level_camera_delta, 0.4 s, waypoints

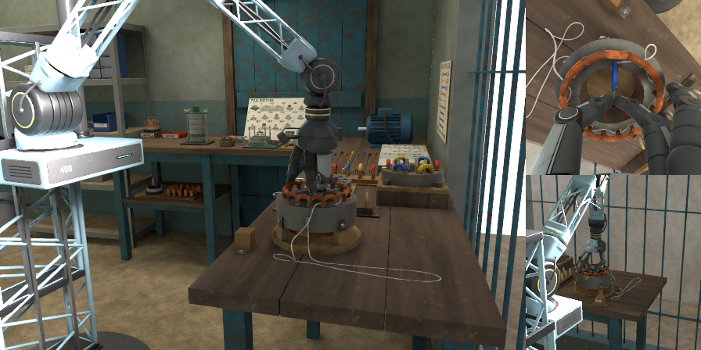R 125 277 1044, -2 100 7, -29 -7 95, 0, tips 0 -12 175, 30 97 176, 0 10 177, -30 96 176. Base. Camera 406, -1 22 98, 100 3 0

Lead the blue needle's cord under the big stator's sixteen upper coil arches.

R490499496501501497501t500507497i500498501m500490496r500500500 B500500500
